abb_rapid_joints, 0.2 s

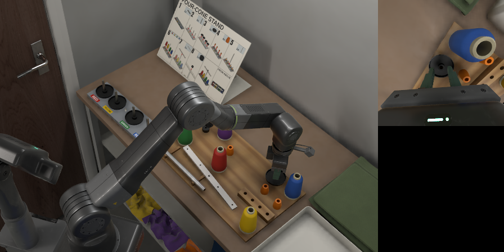R joints 45 58 57 0 65 40, 468 -505 47, 0 0 -100, -100 -8 0, 33. Torso joints 418. Base. Camera -595 -490 1469, 63 18 -76, 28 -96 1
MoveAbsJ [45.3,57.9,56.9,0.2,64.9,40.1], vmax, fine, tool0;
g_MoveTo 32.9;
Set_torso [417.6];
Set_base [0.0,0.0,0.0];

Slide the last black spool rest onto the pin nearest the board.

MoveAbsJ [45.4,58.9,57.3,0.2,63.5,40.1], vmax, fine, tool0;
Set_base [-0.2,0.1,0.0];
